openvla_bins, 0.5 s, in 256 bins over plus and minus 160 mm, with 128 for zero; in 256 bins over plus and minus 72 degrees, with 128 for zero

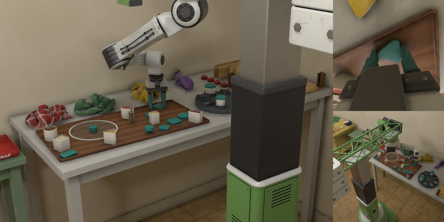R -45 -31 2234, 2 93 37, 96 -12 25, 54. Base. Camera 810, -3 -93 -37

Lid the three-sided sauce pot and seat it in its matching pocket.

108 94 72 128 129 128 117 128 128 128
